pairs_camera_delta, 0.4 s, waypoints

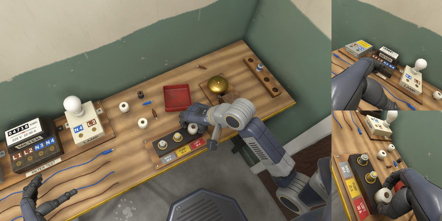R 97 61 825, 3 43 90, -87 -43 23, 41, tips 15 18 124, 23 75 125, 6 75 125, -10 39 63, -21 39 57. L -319 217 662, 29 -45 84, 94 29 -17, 96, tips 15 12 123, 21 -106 124, 4 -106 125, -13 -107 122, -28 -104 102. Base. Camera 854, -2 -43 -90

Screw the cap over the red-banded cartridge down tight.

R: position x=+1 y=-1 z=+0 rotation rx=-1.1 ry=-21.5 rz=-45.0 grip=+1 thumb thumb_x=+0 thumb_y=+0 thumb_z=+0 index index_x=+0 index_y=+0 index_z=+0 middle middle_x=+0 middle_y=+0 middle_z=+0 ring ring_x=+0 ring_y=+1 ring_z=+2 little little_x=+0 little_y=+0 little_z=+2 | L: position x=+0 y=+0 z=+0 rotation rx=+0.0 ry=-0.1 rz=+0.0 | base forward=+0 left=+0 turn_left=+0.0
